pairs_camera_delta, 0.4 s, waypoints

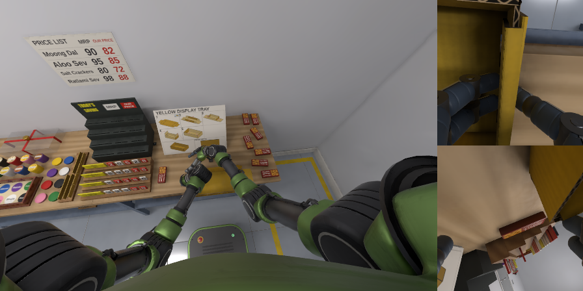R -177 108 972, -74 54 39, 7 65 -76, 107, tips 0 -64 146, 12 56 147, -12 63 147. L -167 232 943, -8 42 90, -99 6 -12, 5, tips 0 6 144, 12 -16 146, -12 -16 146. Base. Camera 946, 0 -53 -85

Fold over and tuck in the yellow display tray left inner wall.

R: position x=+4 y=+12 z=+8 rotation rx=+1.5 ry=+0.0 rz=-1.1 grip=+1 thumb thumb_x=+0 thumb_y=+0 thumb_z=+0 index index_x=+0 index_y=+0 index_z=+1 middle middle_x=+0 middle_y=+0 middle_z=+0 | L: position x=+0 y=+0 z=+0 rotation rx=-0.1 ry=-0.1 rz=+0.1 grip=-5 thumb thumb_x=+0 thumb_y=-10 thumb_z=-4 index index_x=+0 index_y=+9 index_z=-3 middle middle_x=+0 middle_y=+7 middle_z=-3 | base forward=+0 left=+0 turn_left=+0.0
